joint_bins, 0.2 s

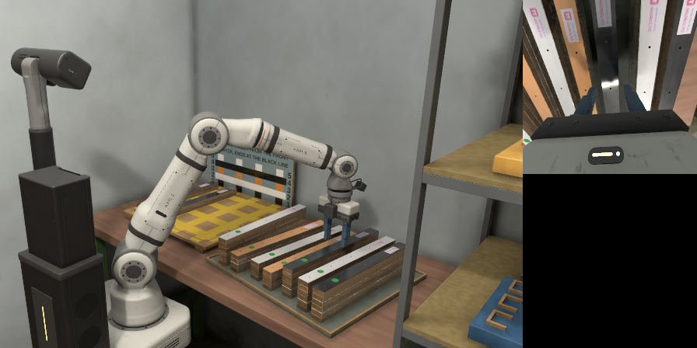R joints 46 24 86 0 70 -33, 450 -399 119, -1 0 -100, -22 -98 0, 51. Torso joints 313. Base. Camera -692 -918 694, 79 54 -30, 57 -82 2

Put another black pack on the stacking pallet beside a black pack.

129 131 134 128 119 129 119 128 128 128 128
